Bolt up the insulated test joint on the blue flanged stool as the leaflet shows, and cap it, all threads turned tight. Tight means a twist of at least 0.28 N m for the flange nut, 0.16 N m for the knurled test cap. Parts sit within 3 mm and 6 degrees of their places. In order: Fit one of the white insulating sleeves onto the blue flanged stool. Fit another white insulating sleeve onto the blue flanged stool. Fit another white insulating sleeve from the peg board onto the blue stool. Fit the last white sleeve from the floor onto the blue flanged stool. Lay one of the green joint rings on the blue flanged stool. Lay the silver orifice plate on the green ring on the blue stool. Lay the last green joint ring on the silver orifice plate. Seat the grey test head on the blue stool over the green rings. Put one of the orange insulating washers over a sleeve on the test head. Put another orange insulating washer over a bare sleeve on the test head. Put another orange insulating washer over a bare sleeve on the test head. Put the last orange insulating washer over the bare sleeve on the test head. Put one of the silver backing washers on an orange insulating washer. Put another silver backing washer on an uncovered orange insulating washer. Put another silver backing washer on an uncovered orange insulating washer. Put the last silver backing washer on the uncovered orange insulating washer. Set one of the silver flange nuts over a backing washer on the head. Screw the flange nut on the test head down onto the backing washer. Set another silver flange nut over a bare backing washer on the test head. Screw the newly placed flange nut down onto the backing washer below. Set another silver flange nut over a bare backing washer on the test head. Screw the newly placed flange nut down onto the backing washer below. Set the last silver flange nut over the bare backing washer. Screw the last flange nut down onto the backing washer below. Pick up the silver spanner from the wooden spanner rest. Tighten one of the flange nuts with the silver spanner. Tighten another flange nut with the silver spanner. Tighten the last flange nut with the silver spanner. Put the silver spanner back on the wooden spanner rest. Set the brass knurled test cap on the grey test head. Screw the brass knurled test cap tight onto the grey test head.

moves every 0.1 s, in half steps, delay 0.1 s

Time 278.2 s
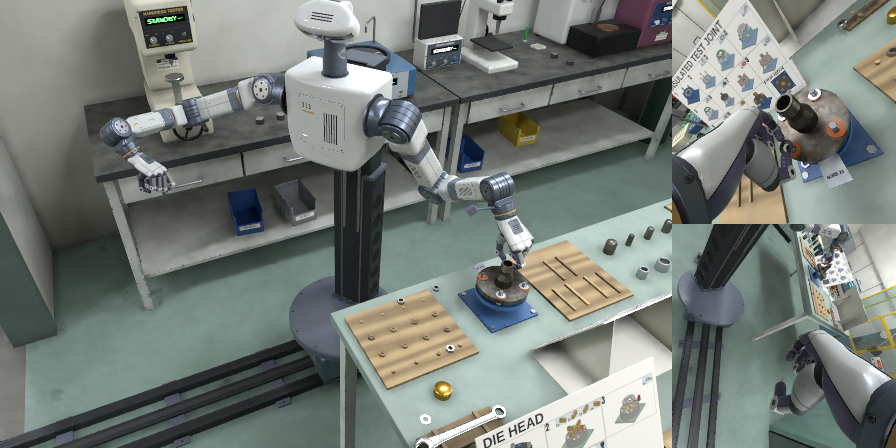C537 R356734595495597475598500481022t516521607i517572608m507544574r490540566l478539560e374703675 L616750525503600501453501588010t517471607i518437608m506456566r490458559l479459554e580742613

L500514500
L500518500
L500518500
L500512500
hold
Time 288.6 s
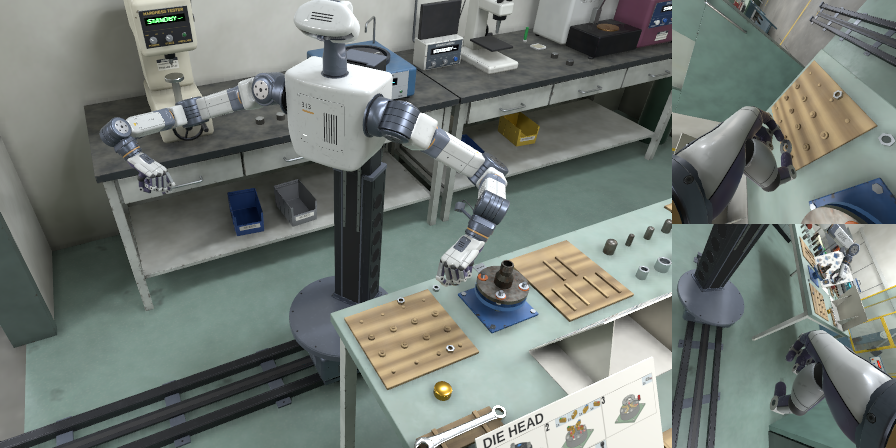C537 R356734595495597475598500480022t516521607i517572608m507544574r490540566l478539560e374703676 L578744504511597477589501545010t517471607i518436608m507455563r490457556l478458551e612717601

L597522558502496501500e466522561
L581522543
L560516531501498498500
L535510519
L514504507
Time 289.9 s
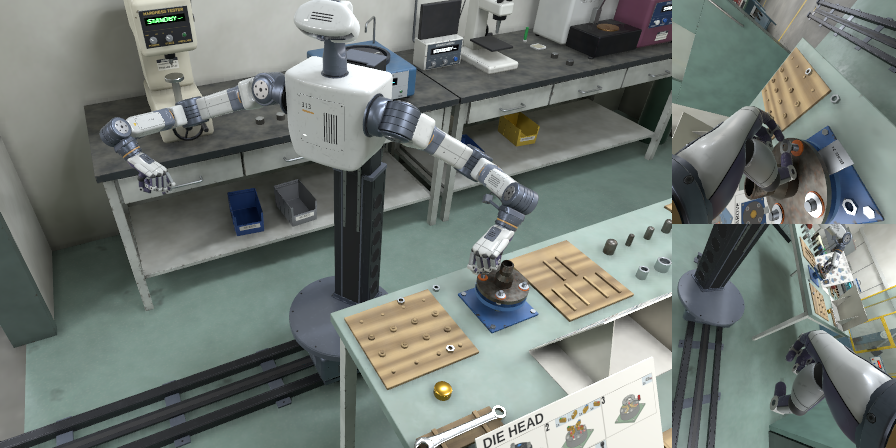C537 R356734595495597475598500481022t516521607i517572608m507544574r490540566l478539560e374703675 L598749516511597478588500547010t517471607i518436608m507455563r490457556l478458551e607720612

L499508502
L499510502
L497512501
L500514500
L500518500
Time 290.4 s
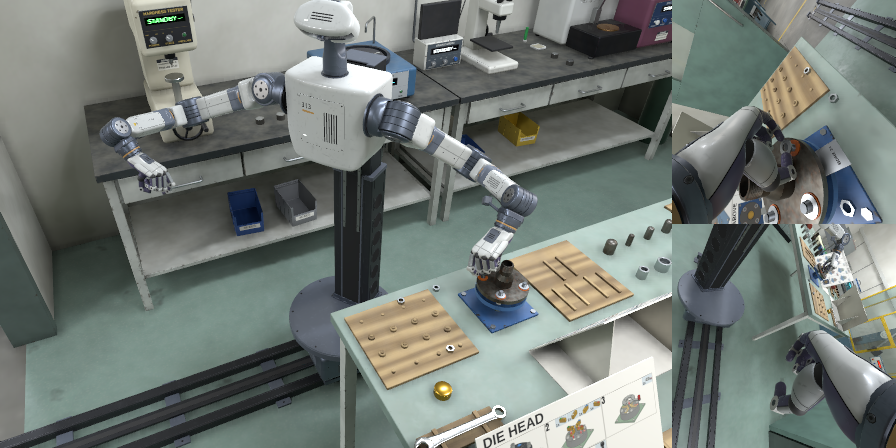C537 R356734595495597475598500481022t516521607i517572608m507544574r490540566l478539560e374703675 L598751516511597478588500547010t517471607i518436608m507455563r490457556l478458551e606721613

L500520500
hold
hold
L500500500
hold
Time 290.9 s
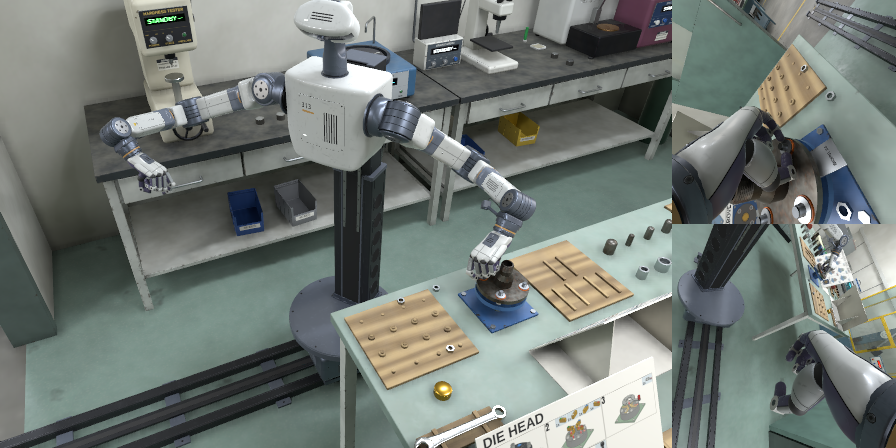C537 R356734595495597475598500481022t516521607i517572608m507544574r490540566l478539560e374703675 L598754516511597478588500547010t517471607i518436608m507455563r490457556l478458551e605722613

hold
Lt500498499i500503499
Lt500501500i500501500
Lt500502500i500498500
Lt500505501i500495500
Lt499506501i499492500m500501503r500501502l500501501
Lt499504500m500501506r500502506l501503503
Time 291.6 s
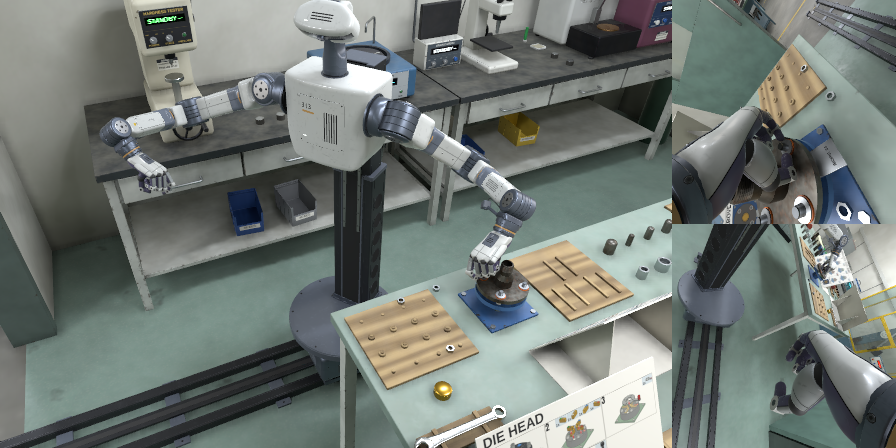C537 R356734595495597475598500481022t516521607i517572608m507544574r490540566l478539560e374703675 L598754516511597478588500547015t517475607i518433608m507455563r490457556l478458551e605722613

Lm500500506r500501504l500501503
Lm500500506r500503504l501502504
Lt500500499m500500505r500502504l501501505
L500498500r500501504
L500482500r500500502l500499503
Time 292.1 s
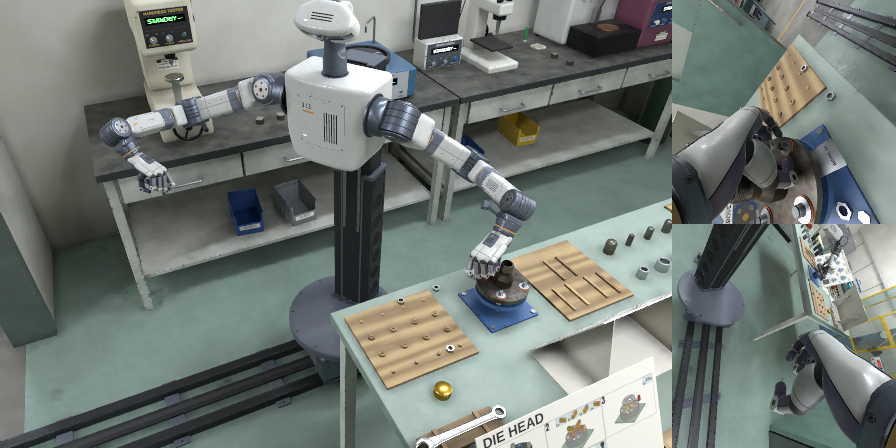C537 R356734595495597475598500481022t516521607i517572608m507544574r490540566l478539560e374703675 L598754516511597478588500547020t516477606i517428608m507456573r490461564l479461557e605722613

L500456500m500500501r500499502l500500502
L500426500e511494481
L500402500e513500468
L500392500e520492463
L501396498
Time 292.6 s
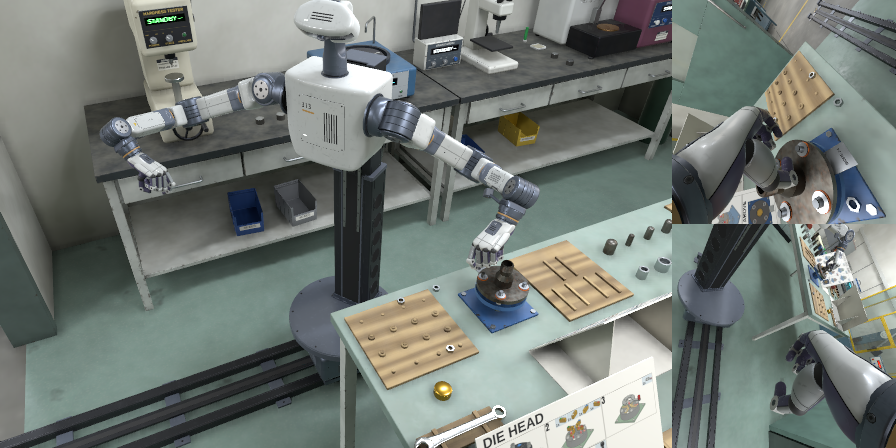C537 R357735595495597475598500480022t516521607i517572608m507544574r490540566l478539560e374703675 L598738516511597478588501547020t516477606i517428608m507456574r490460566l479461560e608720608

L500414500
L500442500
L500468500
hold
hold
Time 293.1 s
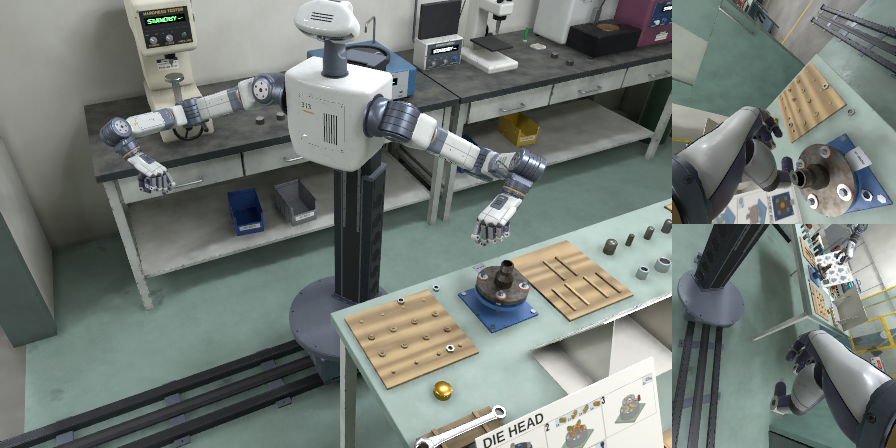C537 R356734595495597475598500481022t516521607i517572608m507544574r490540566l478539560e374703675 L598722516511597478588500547020t516477606i517428608m507456574r490460566l479461560e612716604

L500500500
hold
L500498500
R500490500e500488500 L500490500e500488500
R500474500e500472500 L500474500e500472500
R500456500e500456500 L500458500e500456500
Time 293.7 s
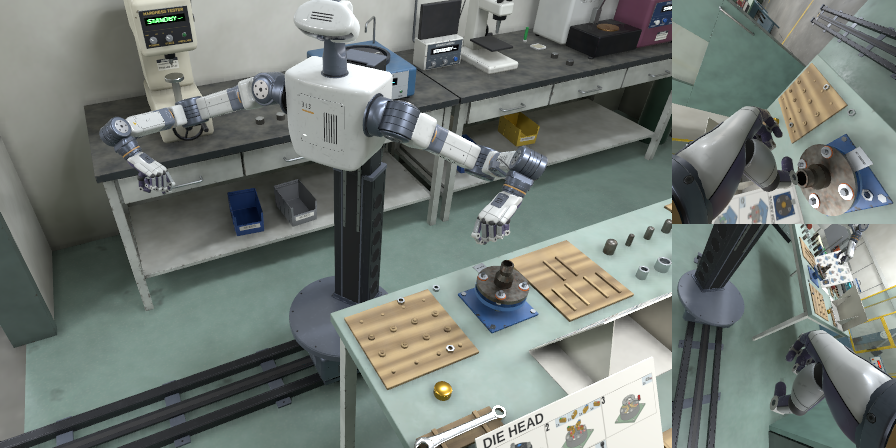C537 R356733595495597475598500481022t516521607i517572608m507544574r490540566l478539560e374703675 L598721516511597478588500547020t516477606i517428608m507456574r490460566l479461560e613715604

R500450500e500452500 L500450500e501450498
R500450500e500452500 L500450500e501452498
R500462500e502458501 L500462500e499458502
R500478500 L500478500e498474504
hold
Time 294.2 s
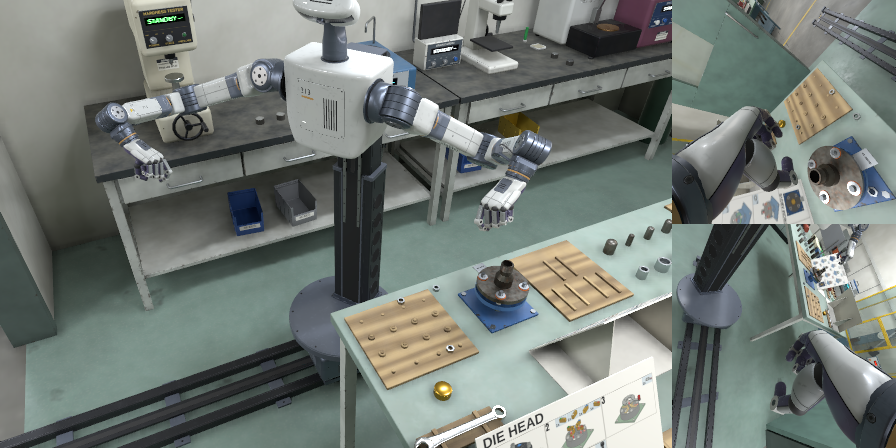C537 R356722595495597475598500480022t516521607i517572608m507544574r490540566l478539560e374692675 L598710516511597478588500547020t516477606i517428608m507456574r490460566l479461560e613704604

hold
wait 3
Lt501501501i500500501
Lt501504507i499494509
Lt502515515i498482516
Lt501526516i498472514
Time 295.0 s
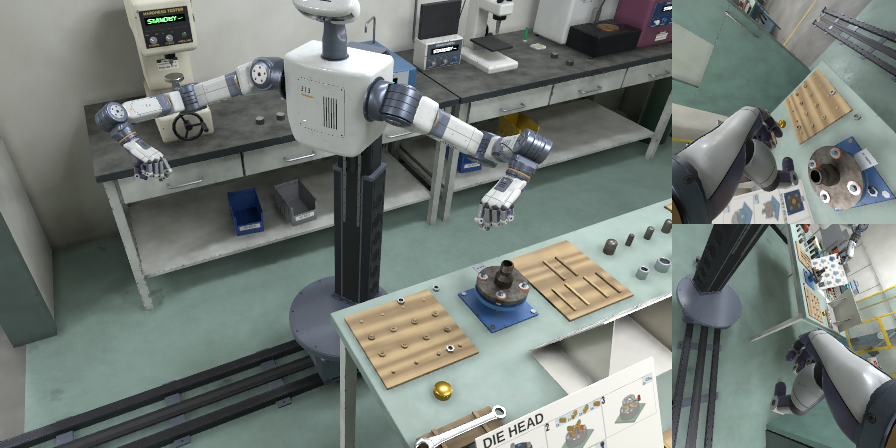C537 R357722595495597475598500481022t516521607i517572608m507544574r490540566l478539560e374690676 L598710516511597478588500547025t517480611i516424615m507456574r490460566l479461560e613703604

Lt498528509i500478506
Lt498519501i501487499
Lt498509499
hold
Lt499501500
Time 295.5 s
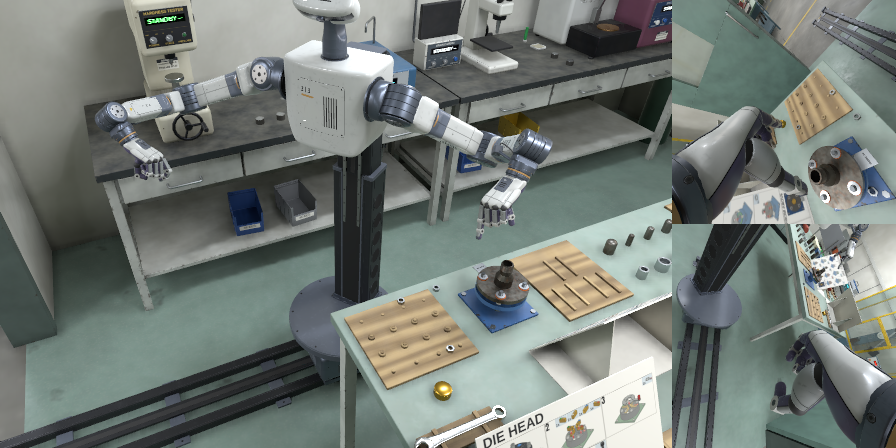C537 R356722595495597475598500480022t516521607i517572608m507544574r490540566l478539560e374690676 L598710516511597478588500547069t516512623i515399625m507456574r490460566l479461560e613703604

hold
hold
hold
L492514503502506501500t500498501i500498500
L484526506504514500500t500496501i500501500
L480536508506518501500t500496501
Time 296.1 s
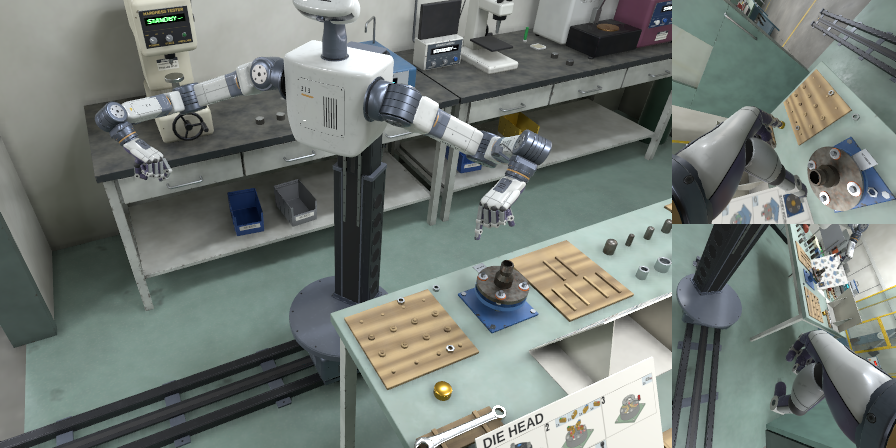C537 R356722595495597475598500481022t516521607i517572608m507544574r490540566l478539560e374690676 L597711516510597479589500545069t515511623i515398625m507456574r490460566l479461560e612703604

L480536508506518501500t500495501i500504501
L480536508504518500500t500491502i500508502m500500499r500500498l500499499
L480534508504518500500t500497501i500504501m499500500r500500499
L480534510504518500500t500495501i500506501m500500499r500500499
L478536509506518501500t500500499i500500499m500500501r500500501l501500501
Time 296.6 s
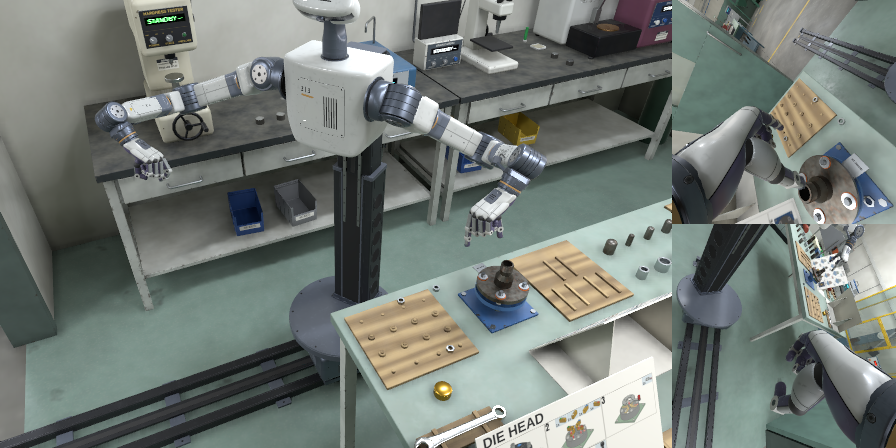C537 R357722595495597475598500481022t516521607i517572608m507544574r490540566l478539560e374690676 L592721519507598482596498529056t515503626i515406627m506456574r490460565l478460559e611704605

L479536507506518501500i500500499
L481534507506518501500t500500499i500500499
L480534508504518500500t500498499i500503499
L480534508504518500500t500496500i500504500
L478536509506518501500t500496500i500505500
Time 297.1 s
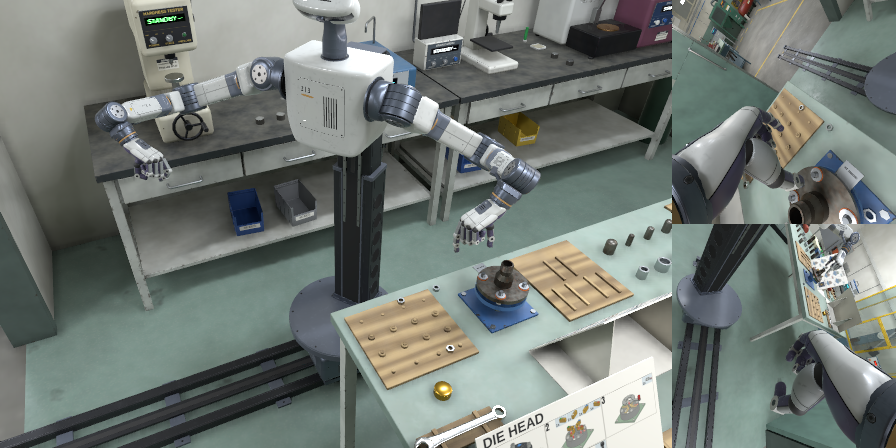C537 R357722595495597475598500481022t516521607i517572608m507544574r490540566l478539560e374690676 L587729521505599485599498515052t516500624i515409625m506456574r490459566l479461560e611705604

L480536508506516501500t499495500i499505500
L480536508506516501500i500504500
L480534508504518500500t500496500i500505500
L478534509504518500500t500496500
L479534507504518500500t500496500i500505500
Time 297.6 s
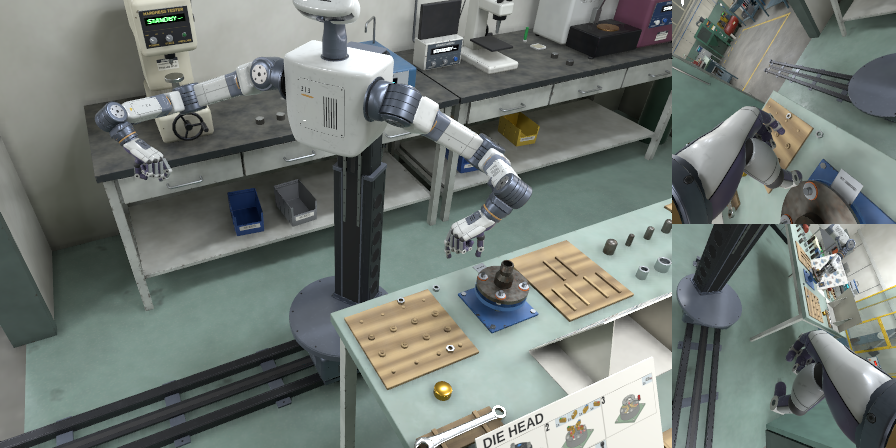C537 R357722595495597475598500481022t516521607i517572608m507544574r490540566l478539560e374690676 L582738523503599490600497499041t515493624i515417625m506456574r490459566l479461560e611706602

L479536507506518501500t500496500i500504500
L480536508506518501500t500496500i500505500
L480536508506518501500t500496500
L479534507504518500500t500491500i500505500
L479534507504518500500t500497500m500500499l500500499
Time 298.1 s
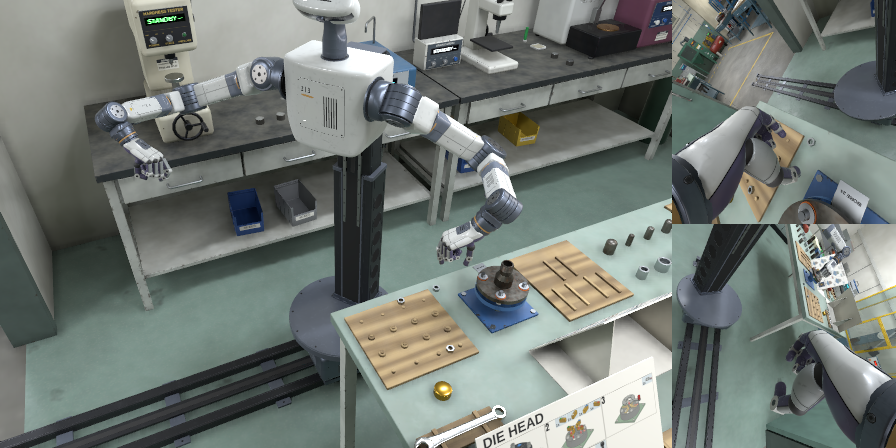C537 R357722595495597475598500481022t516521607i517572608m507544574r490540566l478539560e374690675 L577746525501600494599498485033t515488624i515423626m506456574r490459566l479461560e611706600

L479534507504518500500t500497500i500504500m500500499l500501500
L480534508506518501500t500496500i499504500m500501500
L480534508506516501500i499505500m500500501
L480534508506516501500t500495500i500504500
L480532508504516500500t500495500
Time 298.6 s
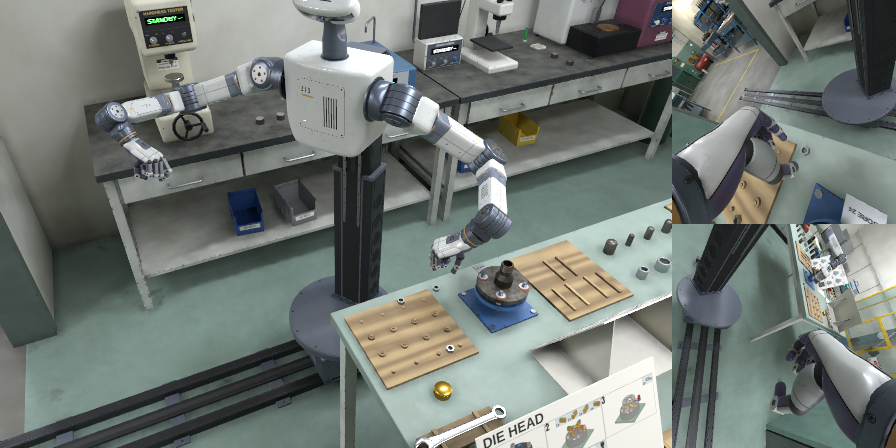C537 R357722595495597475598500481022t516521607i517572608m507544574r490540566l478539560e374690675 L571756528500600499595499469021t515480624i515430626m506457574r490460566l479461560e611707595

L487522505502512501500t500499500l500499500
Lt500496499i500506499m500500499r500500499l500499499
Lt500499500i500501500m500500499r500501500l500499500
Lt500495499i500504499r500500499
Lt500499500i500498500m500500501r500500501
Ll500501500
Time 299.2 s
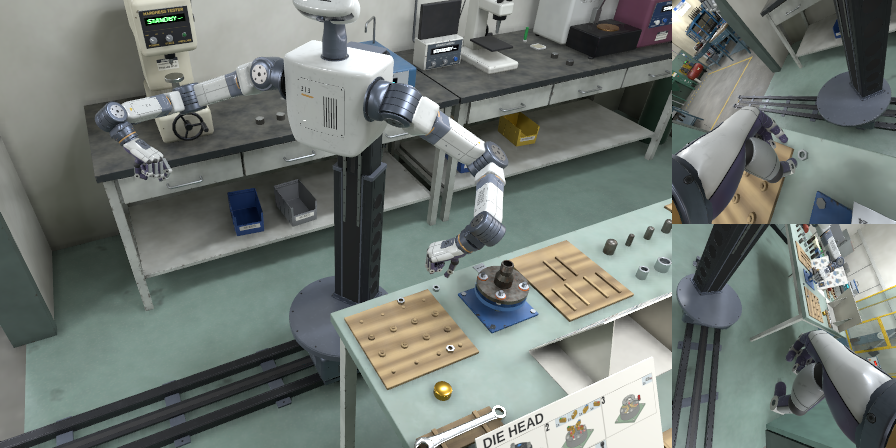C537 R357722595495597475598500481022t516521607i517572608m507544574r490540566l478539560e374690676 L570758528500600500593500464014t515474624i515433625m506457574r490460566l478460560e611707593

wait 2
L500516500500502500500
L498534499
L498554499500504500500
L500560500500504500500
L500556500
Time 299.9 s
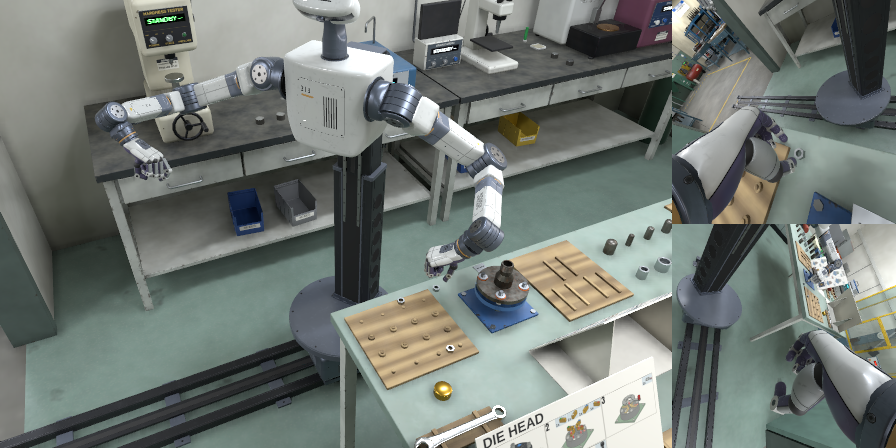C537 R356722595495597475598500481022t516521607i517572608m507544574r490540566l478539560e374690676 L570766528500600500593500462015t515475624i515432625m506457575r490460567l478461560e610710593

L499542502
L499524502
hold
hold
Lt500496500i500503500
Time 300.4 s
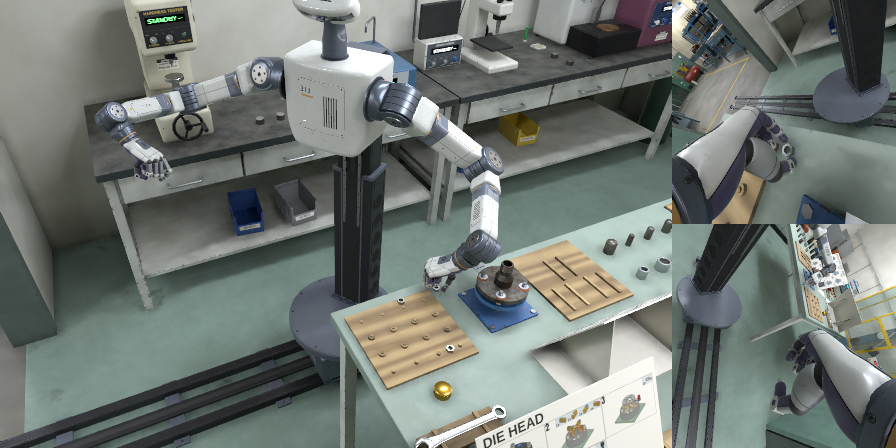C537 R356722595495597475598500481022t516521607i517572608m507544574r490540566l478539560e374690676 L569773528500600500592500462015t515475624i515432625m506457575r490460567l478461560e608711592

hold
Li500504500
L501502498t500497500i500504500
Lt500497500i500504500
Lt500497500i500505500
Lt500497500i500505500
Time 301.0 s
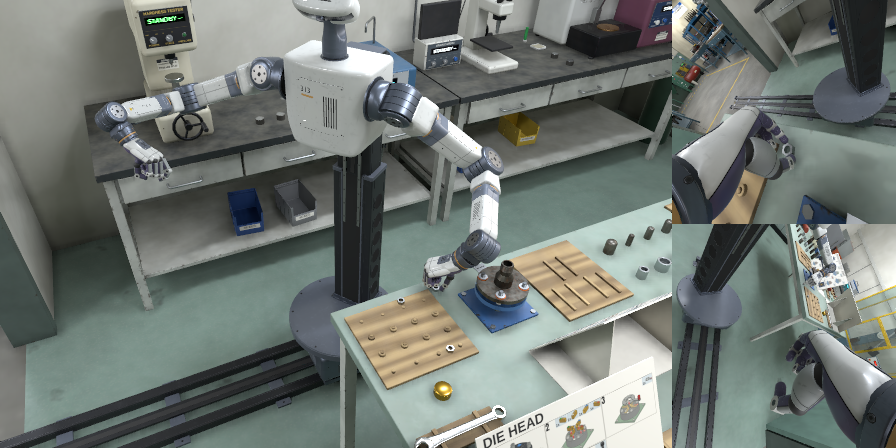C537 R356722595495597475598500480022t516521607i517572608m507544574r490540566l478539560e374690676 L569773528500600500592500462009t515470624i515435625m506457575r490460567l478461560e608711592

Lt500497500i501506500
Li501505499m500500499r500500499
Lt501492497i502511496m500500497r500500497l501499498
Lt501485495i502516494
Lt501484494i502516494m500500497r500500497l501499497
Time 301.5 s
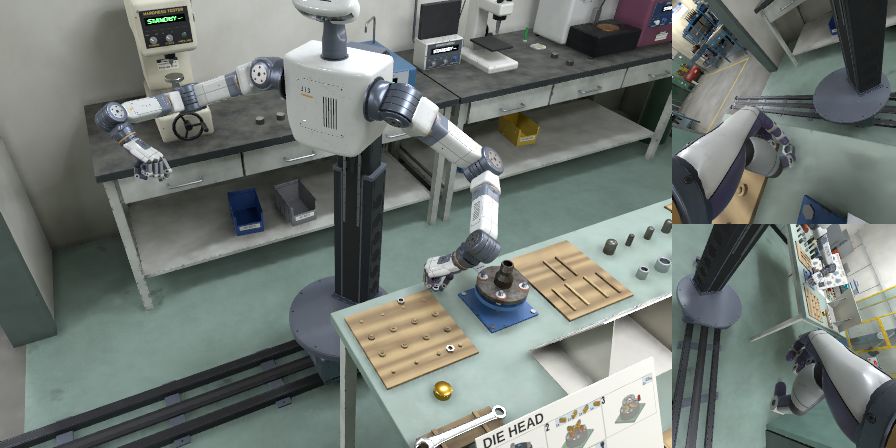C537 R356722595495597475598500481022t516521607i517572608m507544574r490540566l478539560e374690676 L569773528500600500592500462005t515468624i516439625m507456572r490460564l479461558e608711592

Lt501483495m500500497r500500497
Lt502484495m500500497r500500497l501500498
Li503516495m500500497r500500497l500500498
Lm500500497r500500497l500500498
hold
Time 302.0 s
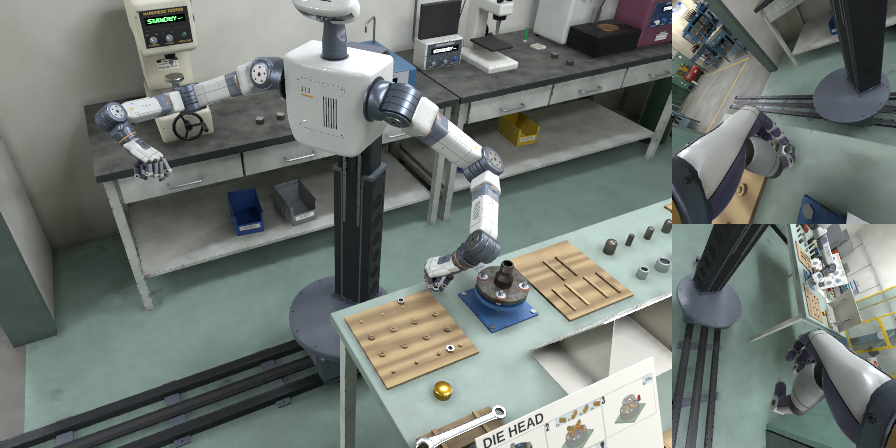C537 R356722595495597475598500481022t516521607i517572608m507544574r490540566l478539560e374690676 L569773528500600500592500462005t515467624i516439625m507456568r490460560l479460554e608711592

Lm500500497r500499497l500499498
L502492501
L502476501m500500497l500499498
L507454495500498500500
L518436482500494500500m500499498r500499499l500499499
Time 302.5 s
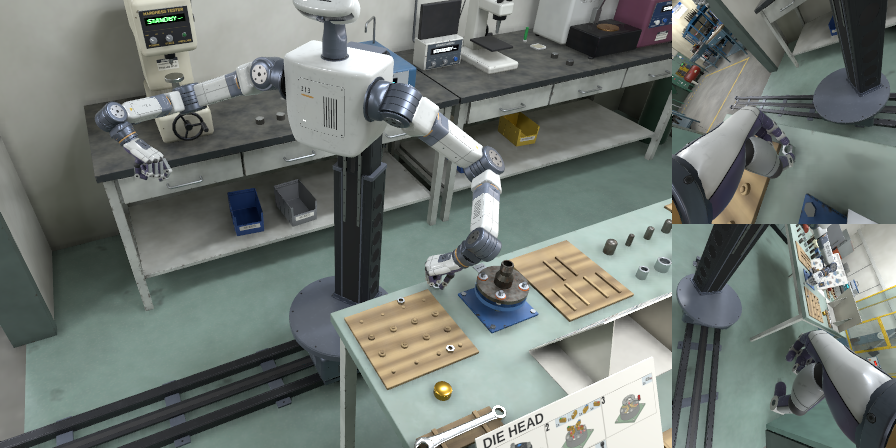C537 R357722595495597475598500481022t516521607i517572608m507544574r490540566l478539560e374690675 L570769528500600500593500462005t515467624i516439626m507456564r490459557l478459552e609710592

L530424466500486500500
L544424450500480500500
L554428439500476500500r499499499
L558430435500474500500
L557432436500474500500
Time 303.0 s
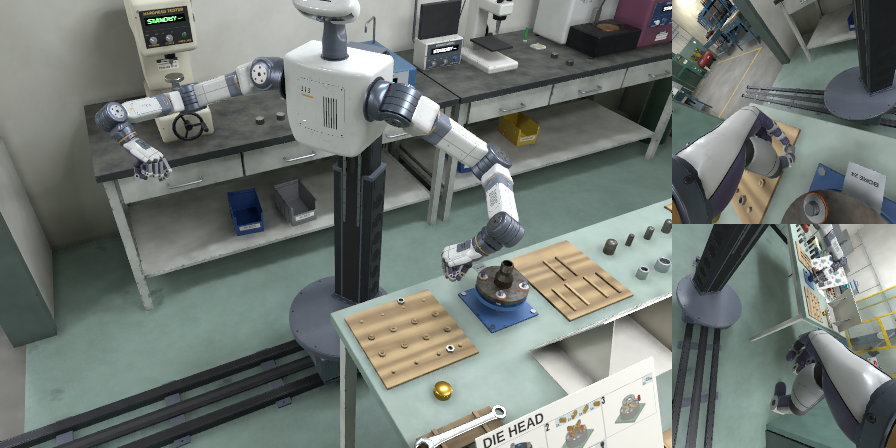C537 R356722595495597475598500480022t516521607i517572608m507544574r490540566l478539560e374690676 L579752518500600500597500476005t515467624i516439626m507455563r490458556l478458551e612706588

L559434437500474500500
L563446437501476498500
L570460434500476500500
L572480437500474500500
L576496443500474500500
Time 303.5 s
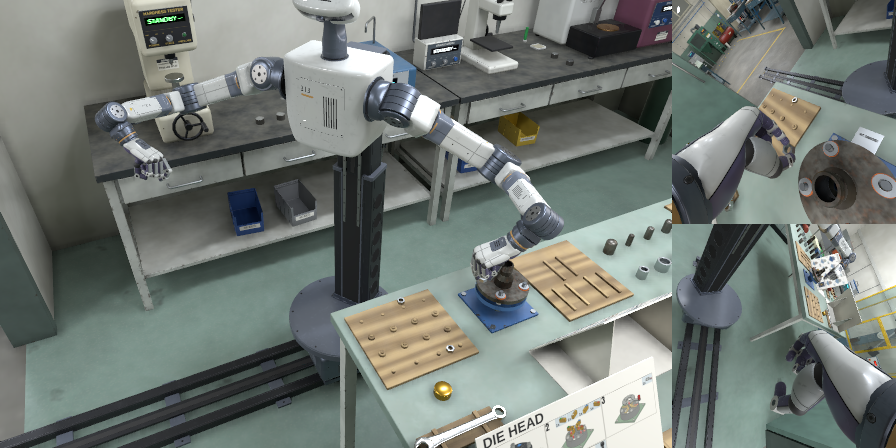C537 R356722595495597475598500480022t516521607i517572608m507544574r490540566l478539560e374690676 L596739500499600500600501499005t515467624i516439626m507455563r490458556l478458551e615700576

L562514468499476497500t503484494r500499500
L539530503499480497500e500504518
L515534525499486497500
hold
L501506507
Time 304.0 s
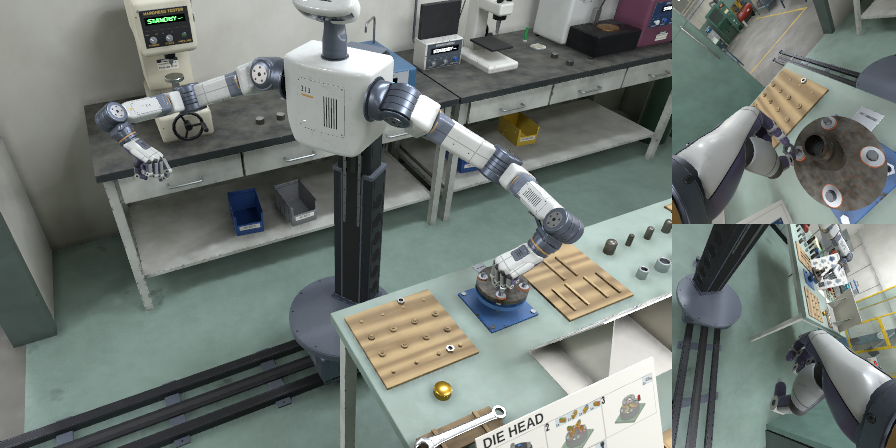C537 R357722595495597475598500481022t516521607i517572608m507544574r490540566l478539560e374690675 L605744499500600500599500514005t516467623i516439626m507455563r490457556l478458551e615700577

L500500500500500500500
hold
hold
hold
L500500500
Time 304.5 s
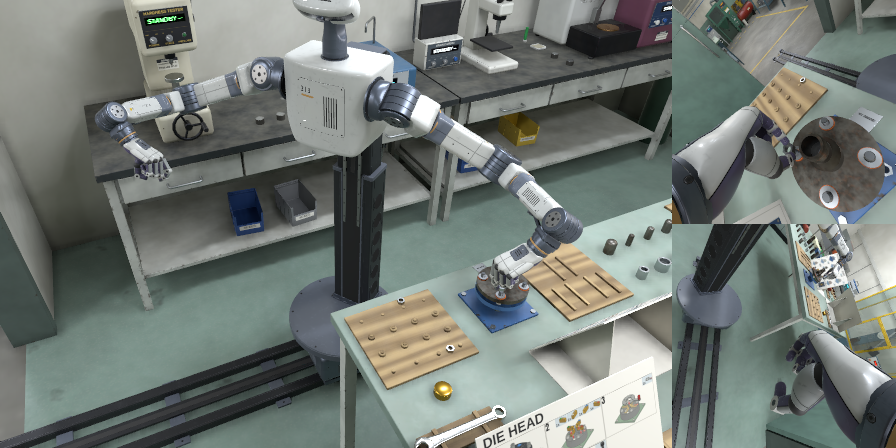C537 R357722595495597475598500481022t516521607i517572608m507544574r490540566l478539560e374690676 L605744499500600500599500514005t516467623i516438626m507455563r490457556l478458551e615701577

hold
hold
hold
L500504500
L503510499
L503514499
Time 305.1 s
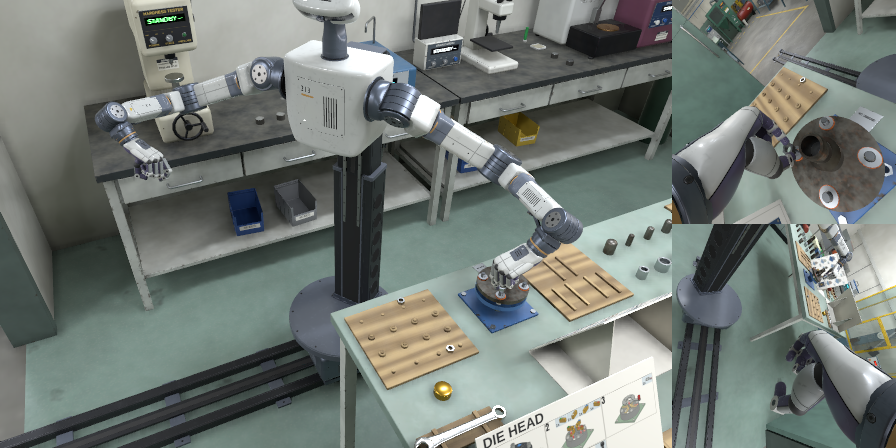C537 R356722595495597475598500481022t516521607i517572608m507544574r490540566l478539560e374690676 L605745499500600500599500514005t516467623i516438626m507455563r490457556l478458551e615701577

L501514498
L500516500
L500516500
hold
L500504500
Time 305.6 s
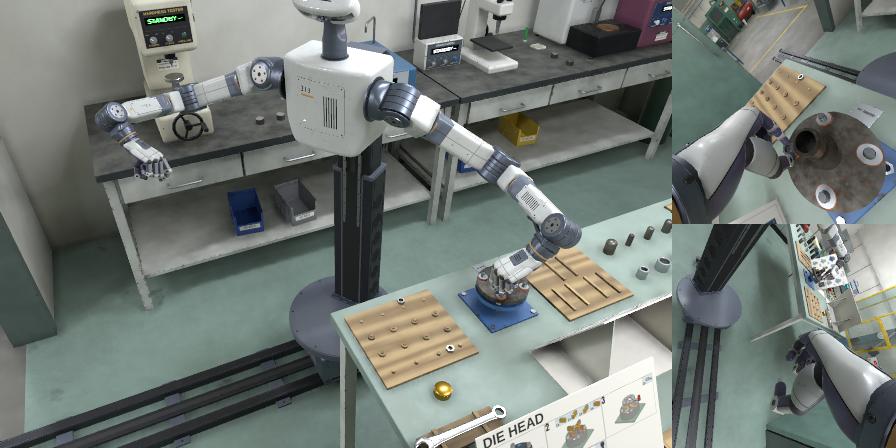C537 R356722595495597475598500481022t516521607i517572608m507544574r490540566l478539560e374690675 L605748499500600500599500514005t517467624i516439626m507455563r490457556l478458551e614702577

hold
hold
L500502500500522500500
L500502500500544500500
L500502500500560500500
L500502500500560500500
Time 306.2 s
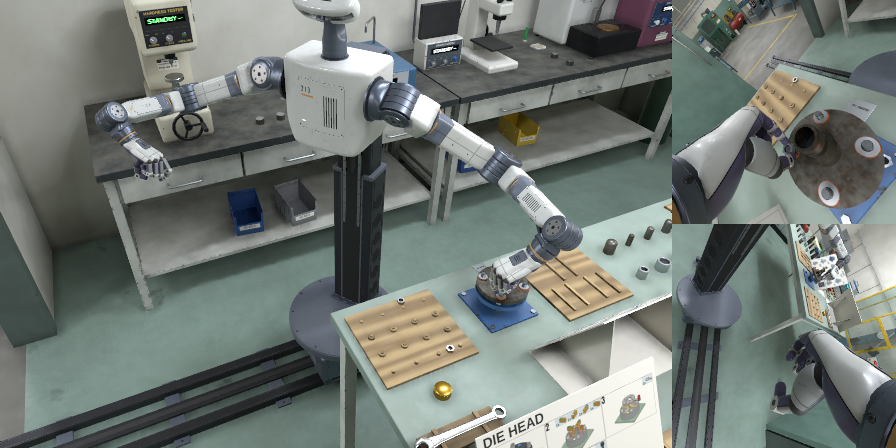C537 R356722595495597475598500480022t516521607i517572608m507544574r490540566l478539560e374690676 L605748499500600500600500496005t517467623i516439626m507455563r490457556l478458551e615699571

L500502500500560500500e514450447
L500502500503556499500t500488497i501512496e516438452
L502502501503538499500t500496499i500504499
Lt500501500i500499500e505478485
Lt500503500i501497500
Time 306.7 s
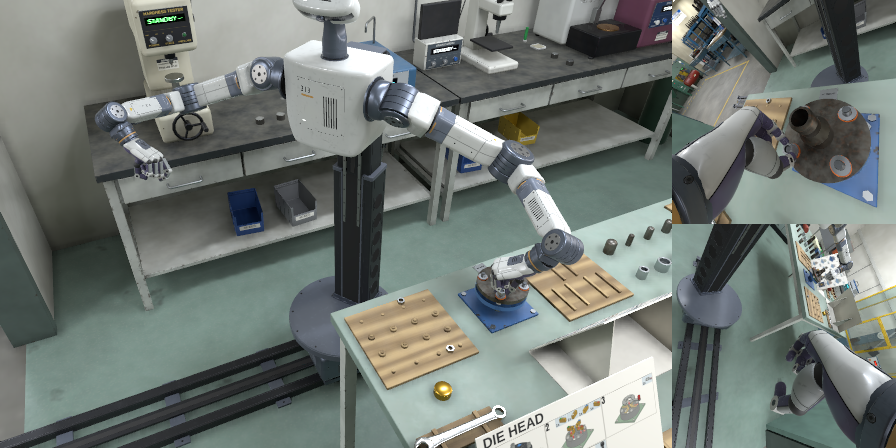C537 R356722595495597475598500481022t516521607i517572608m507544574r490540566l478539560e374690676 L605748499500600501589500455006t517468624i515438626m507455563r490457556l478458551e618689562

Lt500505500i501495500
Li500497500
Lt500502500i500497500m500500501r500501501l500500501
Lt499501500i499499500m500501505r500502503l501502503
Lm500501506r500503504l501503504
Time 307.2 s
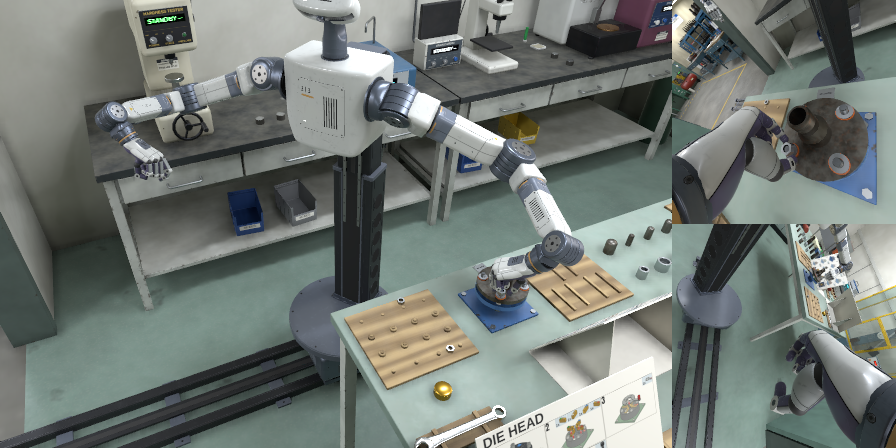C537 R357722595495597475598500481022t516521607i517572608m507544574r490540566l478539560e374690676 L606748499500600501589500455013t517473624i516433626m507455563r490458557l478458552e618688562

Lt498501501m500500506r500501506l500501504
Lm500500503l500500503
Lt499501500m499500502r500500502l500500503
Lm499500502r500500502
Lm500500502r500500502
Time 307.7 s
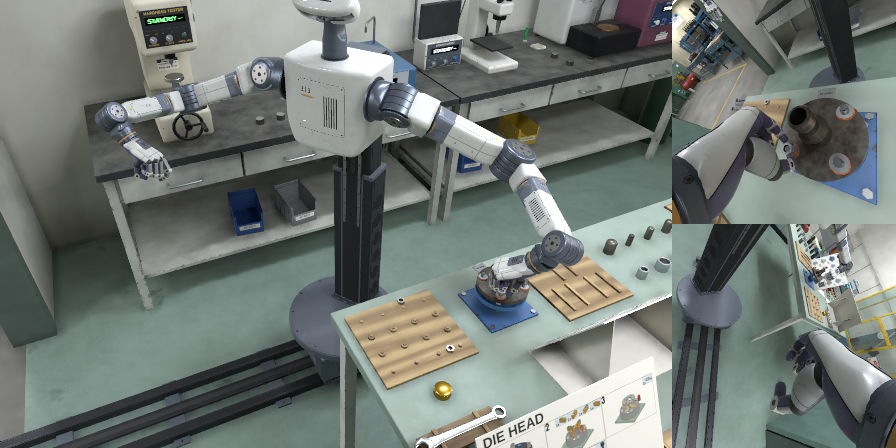C537 R356722595495597475598500481022t516521607i517572608m507544574r490540566l478539560e374690676 L605748499500600501589500455015t515474624i515432626m506456571r490460564l478461558e618688562

L504502497m500500502r500500502l501500501
L510504494m500500502r500500502l501500501
L515506496m500500502
L519504507m500500502
L522502510i500502499
L525502508i500504499
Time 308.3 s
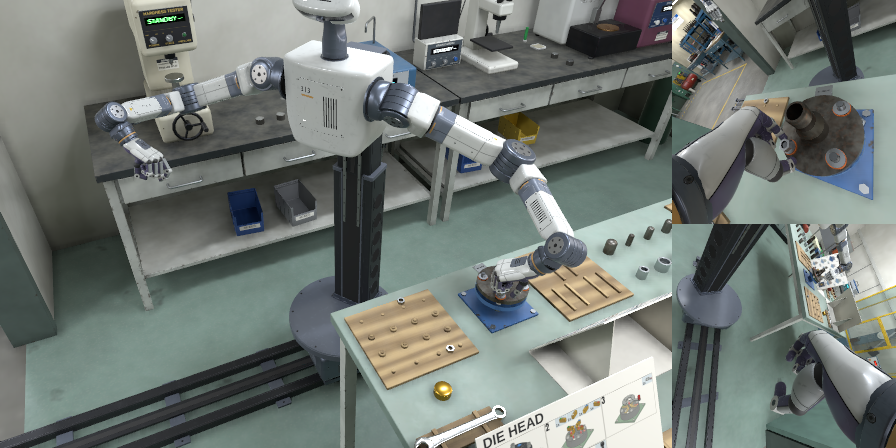C537 R356722595495597475598500480022t516521607i517572608m507544574r490540566l478539560e374690676 L608749499500600501589501455017t515474624i515428626m506456574r490460566l479461559e618688562

L525502499i501506498
L523502489i501508498
L517502479498500499500
L508500470i500508499
L495498469
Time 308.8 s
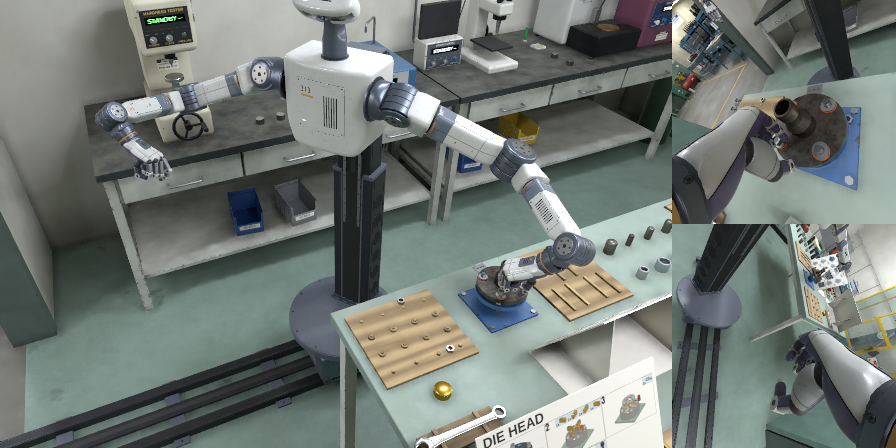C537 R357722595495597475598500481022t516521607i517572608m507544574r490540566l478539560e374690675 L613749498500600501589500455014t515474624i517434624m506456574r490460566l479461559e617687559

L485498471i498501500
L478500481i498496501
L474500490i498493502
L472502502i498491502
L476502513i498490502
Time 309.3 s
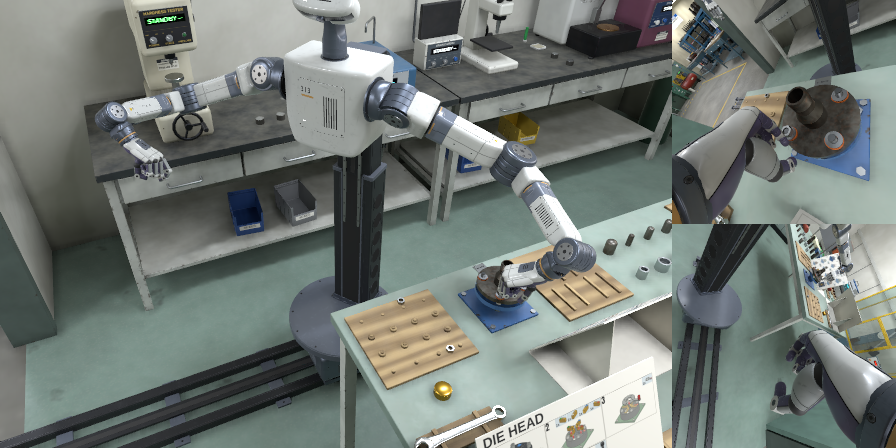C537 R356722595495597476598500480022t516521607i517572608m507544574r490540566l478539560e374690676 L609749493500600500589500455011t515474624i516439624m506456574r490460566l479461559e616687556

L485504522i498490502
L495502529i498492501e509504527
L504500529
L514500527i500499500
L519500516i500502500
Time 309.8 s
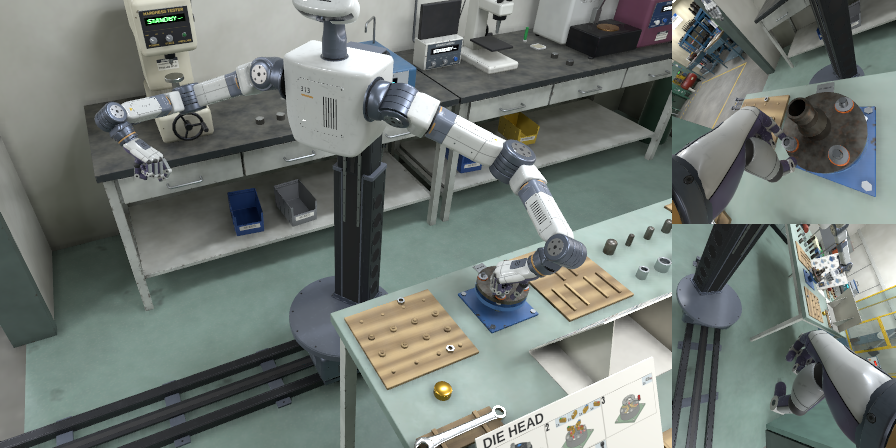C537 R356722595495597475598500481022t516521607i517572608m507544574r490540566l478539560e374690676 L607749498500600500589500455017t515474624i514427626m506456574r490460566l479461559e618688562

L523502507i501504499
L522500495i501506499
L520500485i501507499
L513500477i500507499
L508500470i500508499
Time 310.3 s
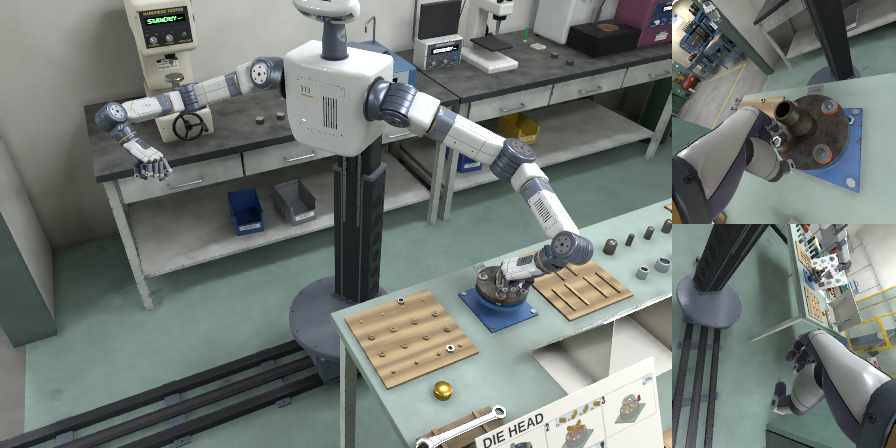C537 R356722595495597475598500481022t516521607i517572608m507544574r490540566l478539560e374690675 L613749499500600500589500455017t515474624i516428626m506456574r490460566l479461559e617687560

L496500467i499508499
L486500464
L476500475i498499500
L472500489i498495501
L473500505i498494501
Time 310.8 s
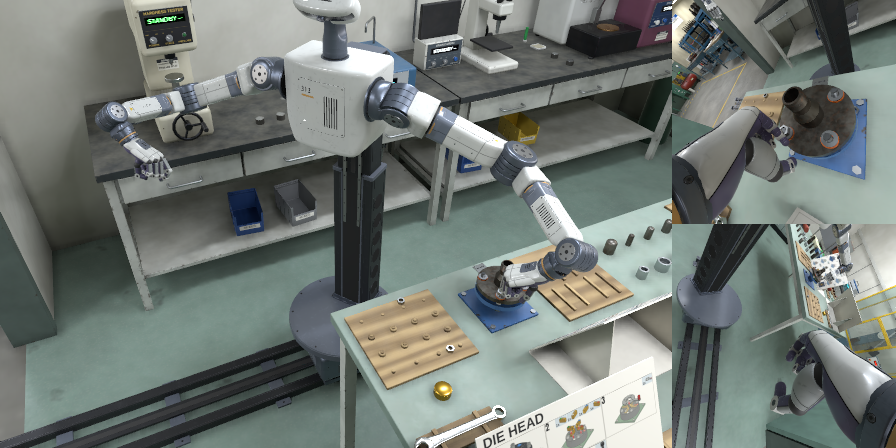C537 R356722595495597476598500480022t516521607i517572608m507544574r490540566l478539560e374690676 L611749493500600500589500455011t515474624i516439624m506456574r490460566l479461559e616686555

L478500514i498494501
L487502523i498492501
L496502527i498492501
L497500525i499495500e508502526
L492500521e507500519
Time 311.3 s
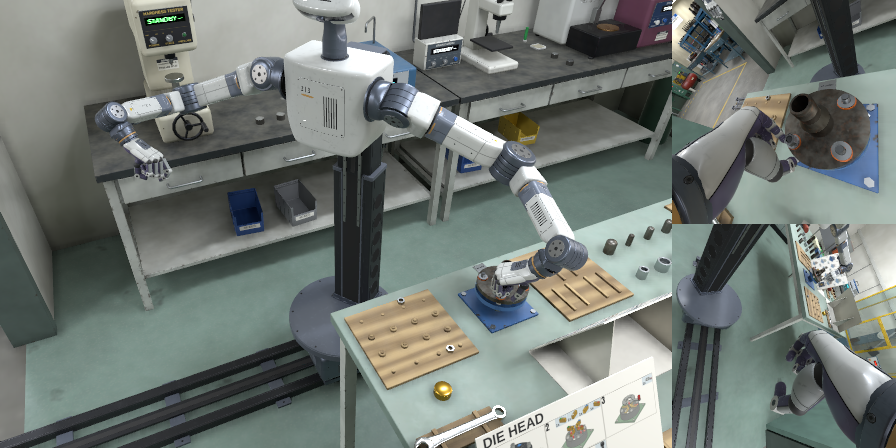C537 R356722595495597475598500480022t516521607i517572608m507544574r490540566l478539560e374690676 L607749497500600500589500455016t515474624i514429626m506456574r490460566l479461559e617688561

L489500513i500501500
Li500502500
Li501503500
hold
hold
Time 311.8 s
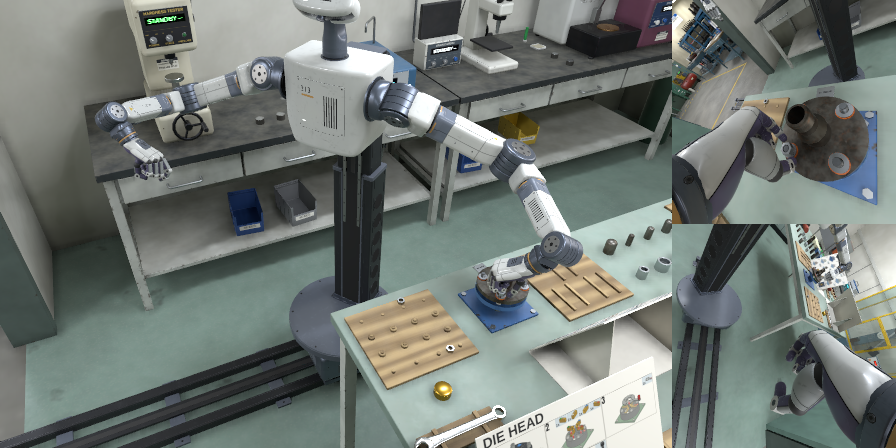C537 R357722595495597475598500481022t516521607i517572608m507544574r490540566l478539560e374690676 L605749499500600500589500455015t515474624i515431626m506456574r490460566l479461559e618688563

hold
L506498496
L514498494
L518500500
L520500510
L522502510i500504499
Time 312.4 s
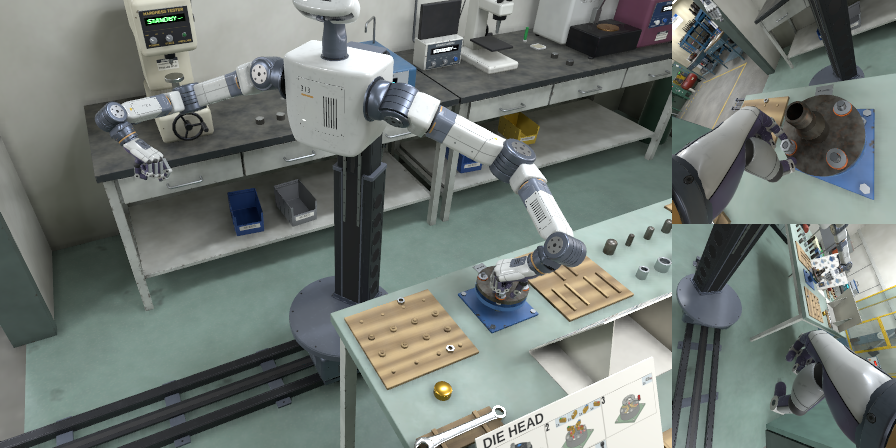C537 R356722595495597475598500480022t516521607i517572608m507544574r490540566l478539560e374690676 L608749498500600500589500455017t515474624i515429626m506456574r490460566l479461559e618688562

L525502503i500505499
L524502492i500507499
L522502482
L513502473i500509498
L502500468i500509498
